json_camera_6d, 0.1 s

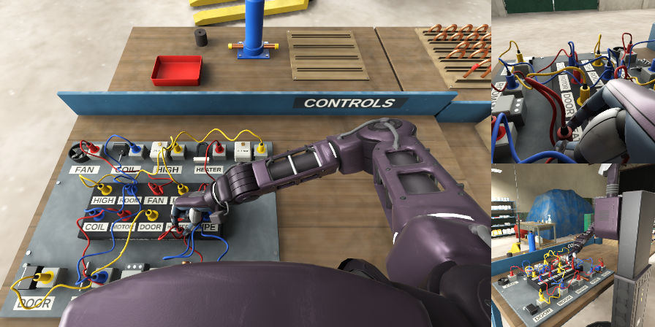R -149 151 518, -34 86 38, -88 -44 20, 4, tips 13 27 104, 14 50 105, 6 38 52, -8 36 47, -18 35 43. Base. Head 0 62. Camera 613, 0 -47 -88
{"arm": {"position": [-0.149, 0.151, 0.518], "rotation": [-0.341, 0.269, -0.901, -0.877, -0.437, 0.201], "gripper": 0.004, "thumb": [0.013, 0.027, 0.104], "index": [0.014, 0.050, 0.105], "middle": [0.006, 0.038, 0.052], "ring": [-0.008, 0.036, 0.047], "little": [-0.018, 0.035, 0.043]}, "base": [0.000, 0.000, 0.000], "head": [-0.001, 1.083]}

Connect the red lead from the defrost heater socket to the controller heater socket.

{"arm": {"position": [-0.151, 0.156, 0.512], "rotation": [-0.346, 0.266, -0.900, -0.872, -0.444, 0.204], "gripper": 0.000, "thumb": [0.015, 0.039, 0.101], "index": [0.015, 0.039, 0.101], "middle": [0.006, 0.038, 0.052], "ring": [-0.008, 0.035, 0.048], "little": [-0.018, 0.035, 0.043]}, "base": [0.000, 0.000, 0.000], "head": [0.002, 1.082]}
